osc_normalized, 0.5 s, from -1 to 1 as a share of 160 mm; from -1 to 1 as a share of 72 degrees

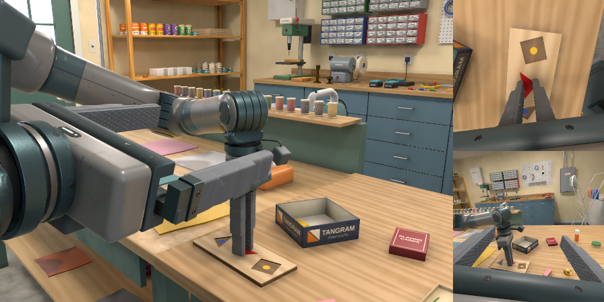R 555 2 303, 33 94 -7, 91 -34 -24, 128. L 537 320 22, 0 0 -100, -39 -92 0, 17. Camera 669 -368 390, -22 94 -25, 97 23 -1

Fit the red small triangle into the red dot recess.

[0.000, 0.000, 0.000, 0.000, 0.000, 0.000, -1.00, -0.004, -0.001, -0.020, 0.000, 0.000, 0.000, 0.78]
